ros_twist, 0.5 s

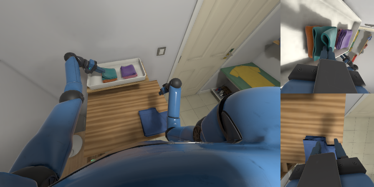R 491 -326 1063, 34 6 -94, 18 -98 0, 45. L 738 133 1198, 6 -68 -73, 0 -73 68, 6. Base. Camera 98 -18 1749, 53 -14 -84, -26 -97 0

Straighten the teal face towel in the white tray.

right_twist: {linear: {x: 0.000, y: 0.000, z: 0.000}, angular: {x: 0.00, y: 0.00, z: 0.00}}
right_gripper: {position: 0.045}
left_twist: {linear: {x: 0.000, y: 0.010, z: -0.021}, angular: {x: -0.09, y: 0.01, z: -0.01}}
left_gripper: {position: 0.006}
cmd_vel: {linear: {x: 0.000, y: 0.000}, angular: {z: 0.000}}
